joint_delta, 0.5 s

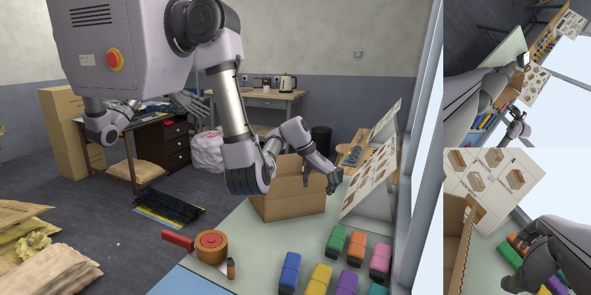R joints -10 16 106 -16 -91 84, 356 -437 187, 0 10 -100, 16 -98 -10, 59, tips 15 10 125, 24 83 126, 5 83 125, -14 84 122, -36 83 109. L joints 9 14 122 80 -85 109, 461 82 469, -5 -96 26, -42 26 87, 29, tips 55 -104 74, 30 -143 97, 5 -153 102, -20 -147 95, -44 -122 85. Torso joints 590. Base. Camera -518 -530 646, 83 44 -35, 46 -89 -3

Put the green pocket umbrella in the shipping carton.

R471471390374549682499t500500500i500500500m500500500r500500500l500500500 L500499500499500500499t500499500i500500500m500500500r500499500l500500500 B500500500
